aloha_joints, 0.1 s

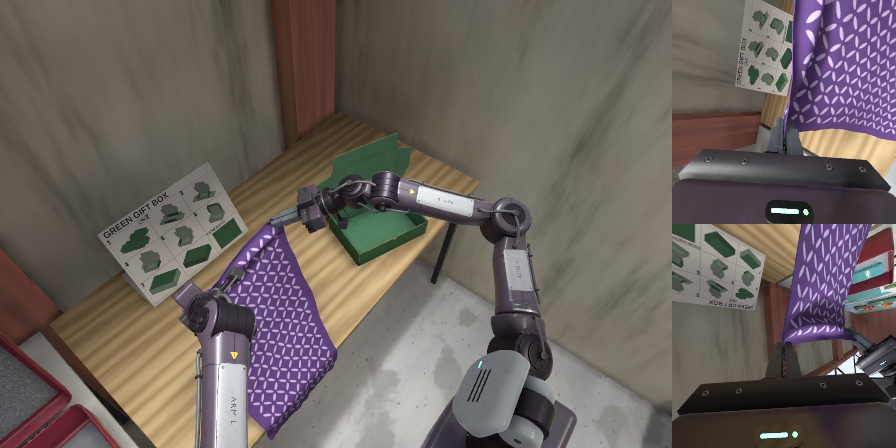R joints 120 53 -109 87 -24 23 -80, 690 -151 1239, 62 69 -38, -74 67 0, 2. L joints 134 29 -115 83 -58 9 64, 677 119 1224, 67 -16 -72, -74 -13 -66, 2. Torso joints 708. Base. Camera 144 302 2073, 39 -50 -77, -77 -63 1
[2.340, 0.504, -2.015, 1.456, -1.007, 0.152, 1.110, 0.02, 2.093, 0.931, -1.897, 1.515, -0.427, 0.399, -1.399, 0.02, 0.708, 0.000, 0.000, 0.000]

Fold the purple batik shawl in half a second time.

[2.334, 0.489, -2.015, 1.427, -1.003, 0.149, 1.106, 0.02, 2.092, 0.895, -1.889, 1.455, -0.429, 0.423, -1.398, 0.00, 0.708, 0.000, 0.000, 0.000]
